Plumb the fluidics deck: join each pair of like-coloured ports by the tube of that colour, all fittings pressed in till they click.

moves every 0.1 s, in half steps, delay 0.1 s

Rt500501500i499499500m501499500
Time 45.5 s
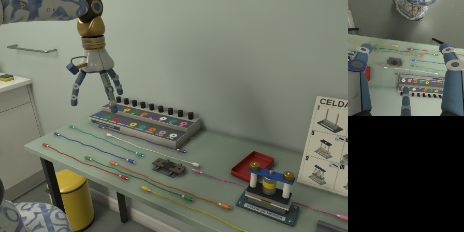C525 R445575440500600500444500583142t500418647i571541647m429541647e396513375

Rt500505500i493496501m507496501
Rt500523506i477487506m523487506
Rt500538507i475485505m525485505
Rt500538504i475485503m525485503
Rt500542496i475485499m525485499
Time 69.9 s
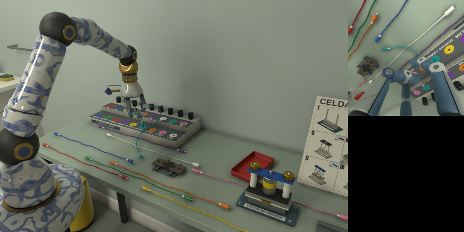C525 R453626514498600491522509597024t500521620i517509646m483509646e419528455

R505548474465454503500
R503548482460458500500
R500548487455462496500
R500546490454464495500
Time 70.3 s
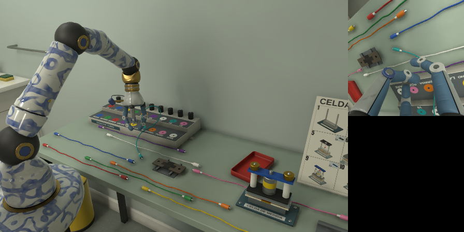C525 R454636509504593463491537592023t500521620i517509646m483509646e423538467

R499542492453468492500
R499538492454470487500
R499536492463476486500
R498536493473484489500
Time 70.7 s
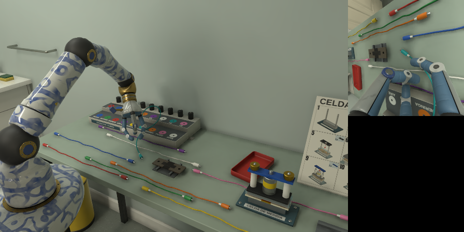C525 R454644506521576438476565572024t500521620i517509646m483509646e421550481

R500528493485492493500
R501518496
R500508497
R500502497500500500500
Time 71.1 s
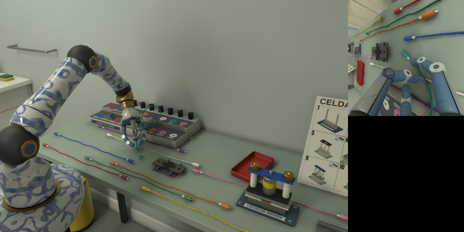C525 R454648505525571434475571566023t500521620i517509646m483509646e420555485

R500500500
hold
R501500498
R503504492
R505510486
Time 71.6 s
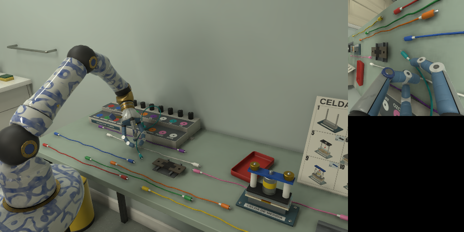C525 R455649504525570434475571566023t500521620i517509646m483509646e420555485

R509520479500498500500
R512528474
R510528480
R506522489502498501500
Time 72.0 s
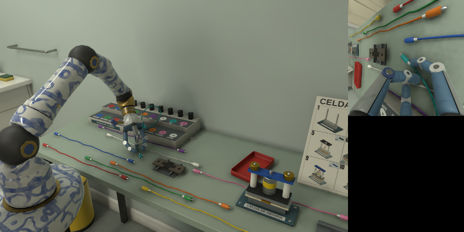C525 R457654500526570434475571566024t500521620i517509646m483509646e422555484

R502514494
R500508497
Ri501502501m500502501
Ri501505502m499504502
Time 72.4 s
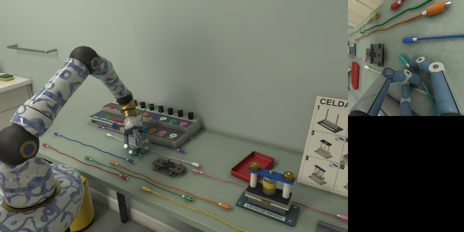C525 R457656499526571434474570566021t500521620i516507646m484507646e422556484

Ri502508503m499507502
Ri503510504m499509503
Ri504512504m498510503
Ri504513503m498512502
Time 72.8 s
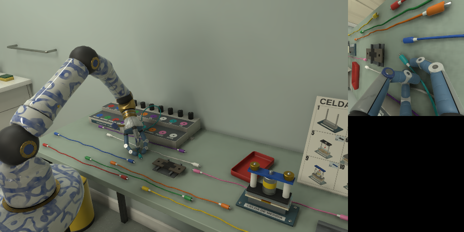C525 R457655499526571434474571566022t500521620i516508647m484509647e422555484

hold
hold
hold
Ri491495500m508495500
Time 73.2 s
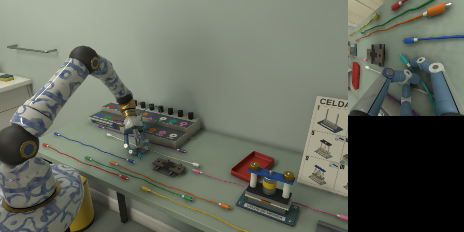C525 R457655499526571434474571566023t500521620i516509647m484510647e422555484

Ri481489491m519489491
Ri483490491m517490491
Ri488493492m512493492
Ri488497494m511497494
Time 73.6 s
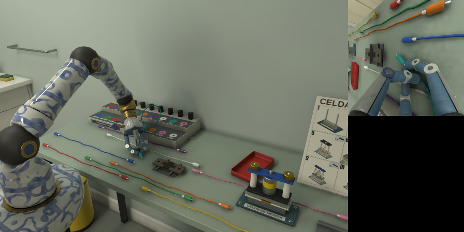C525 R457656499526571434474570566008t500521620i508501644m492501644e422556484

Ri488497494m512497494
Ri487496494m513496494
Ri487496493m514495493
hold
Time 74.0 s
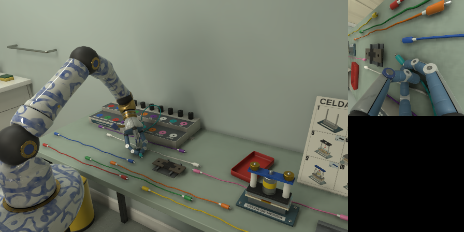C525 R457656499526571434474570566008t500521620i507499644m492499644e422556484

Ri486496493
hold
hold
Rt500501497i490500493m511500493
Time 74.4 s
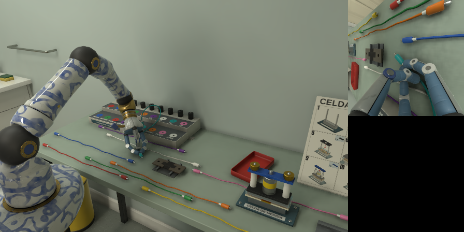C525 R457656499526571434474570566008t500521620i507498644m492498644e422556484

Ri486498490m516498489
hold
hold
Rt500500501i486499492m514498491
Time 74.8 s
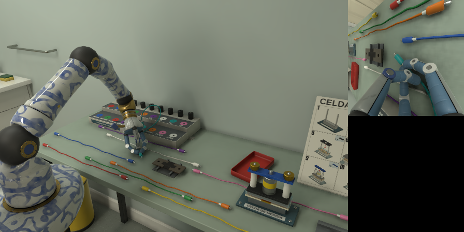C525 R457656499526571434474570566009t500522617i507497643m493498642e422556484

hold
Rt500500502
hold
hold
R502494501
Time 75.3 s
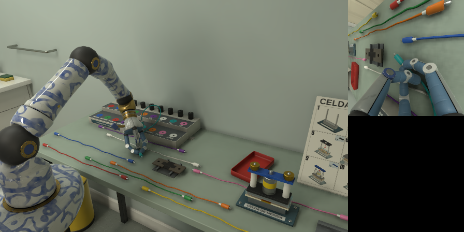C525 R457656499526571434474570566009t500522619i507497643m492498642e422556484

R503484502
R504464505504502501500
R507444508512504504500e506460466
R511424509525508509500e511438443
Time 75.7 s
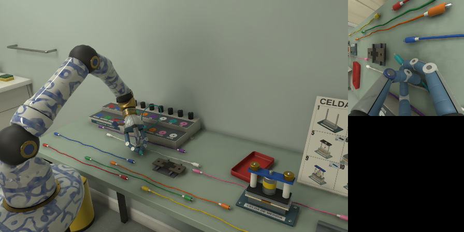C525 R457651500525573436474569568009t500522619i507497643m492498642e423551480

R514408511537510514500e507422422
R515402514546514515500
R519402517551516516500
R528408529553514516500
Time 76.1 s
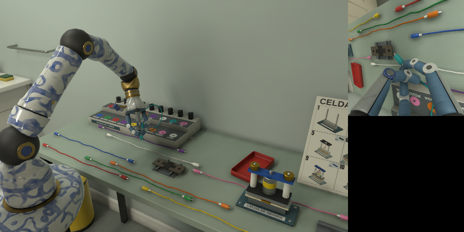C525 R460632504512590459475543587009t500522619i507497643m492498642e423534462

R537418541556514515500
R545436553557516514500
R552454563557516511500
R556474571557514508500
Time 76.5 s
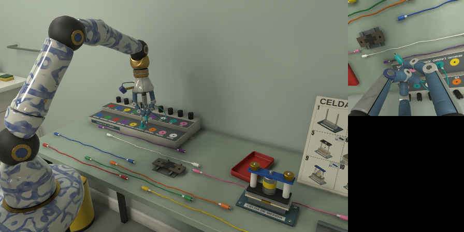C525 R468616515501600499484501599009t500522619i507497643m492498642e426529450

R560490576557514508500
R560502579559514505500
R562514578560516503500
R555528573559516502500
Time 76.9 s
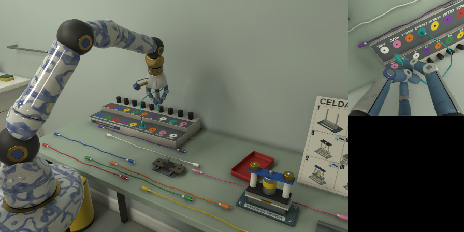C525 R481613532498592540495460592009t500522619i507497643m492498642e435533446

R553540566554514501500
R539546550543512500500
R527548534531508499500
R514536521517504498500
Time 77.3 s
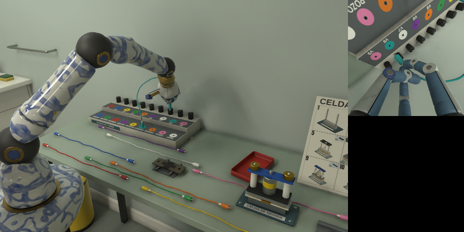C525 R491620546503573568503432573009t500522619i507497643m492498642e448543442

R507526510507502500500
R499514504
hold
hold
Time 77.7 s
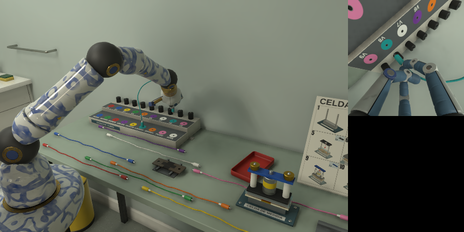C525 R493624548504569572504428569009t500522619i507497643m492498642e450546441

hold
R500502500
hold
R500502500
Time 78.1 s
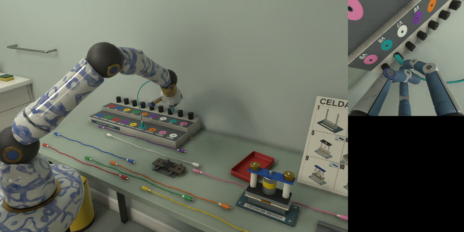C525 R492625548504569572504428569009t500522619i507497643m492498642e450546441

R498510499
R498520499
R500530497
R500538497501500498500
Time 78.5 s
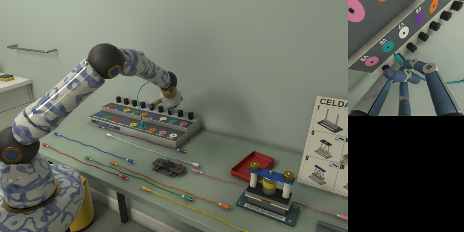C525 R492628548504569572504428569009t500522619i507497643m492498642e452548441

R502534501
R503524502
R502514501
R502508501
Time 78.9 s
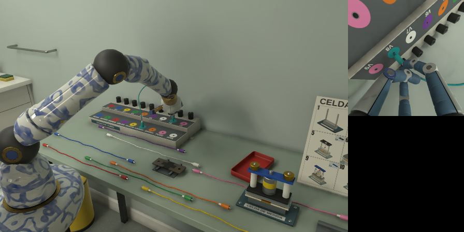C525 R493634548505569573504427568009t500522619i507498643m492498642e454552441

hold
hold
hold
hold
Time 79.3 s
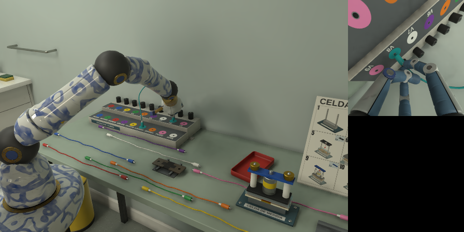C525 R493634548505568573504427568008t500522619i507498643m492498642e455552442

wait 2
Rt500500498i489499493m512499493
Ri484496488m518496487
Rt500500499
Rm517496488
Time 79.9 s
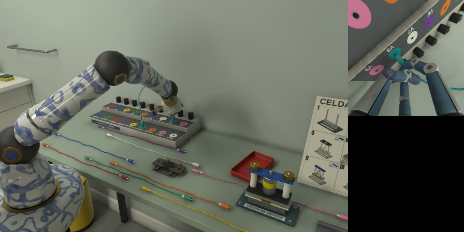C525 R493634548505569573504427568008t500522618i507498642m493498641e455552442

Rt500499501m516497489
Rt500499502i484498490
hold
hold
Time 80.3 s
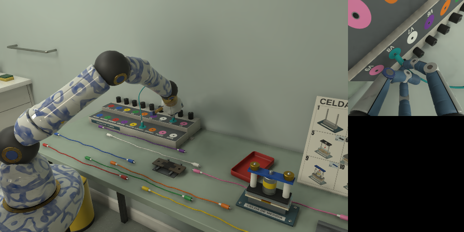C525 R493634548505569573504427568008t500521619i507498641m493497640e455552442

hold
hold
hold
hold
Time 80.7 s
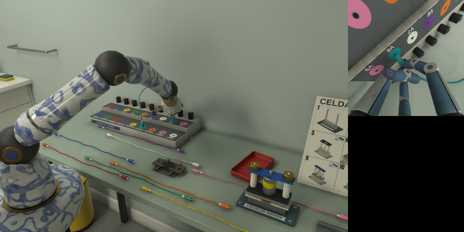C525 R493634548505569573504427568008t500521619i507498641m493497640e455552442

hold
hold
R498508496
R496514495
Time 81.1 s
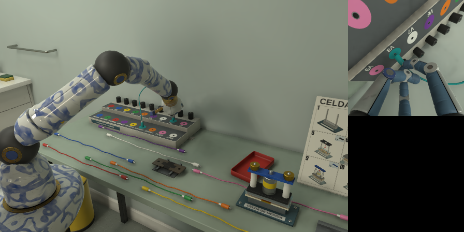C525 R493635548505569573504427568008t500521619i507498641m493498640e455552441

R498520493
R499522494
R500520497
Rt500501498
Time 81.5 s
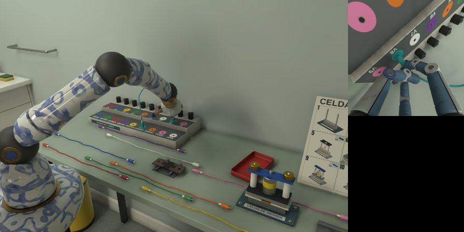C525 R493636547505568573503427568008t500521620i507502642m493500641e456553440

hold
Ri484493489
hold
Rt500499501
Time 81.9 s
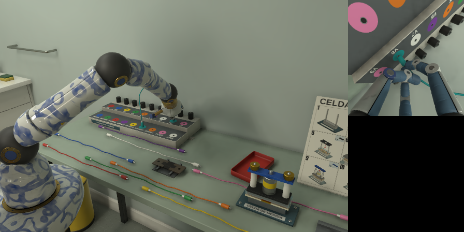C525 R493636546505568573503427568008t500522618i507502642m493501641e456553440

hold
hold
hold
R496518502
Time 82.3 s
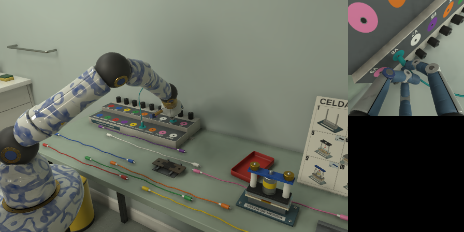C525 R493636546505568573503427568008t500521619i507502642m493501641e456553440

R496522502
R496524499
R498526499
R498526499
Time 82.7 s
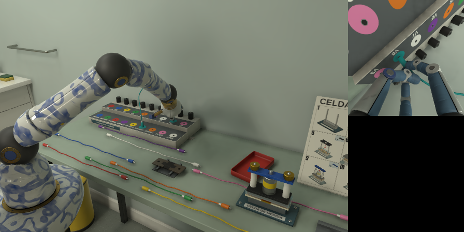C525 R492637546505568573503426568009t500521619i507504642m493504641e456554439

R499522502496500502500
R499522502
hold
Rt500500501
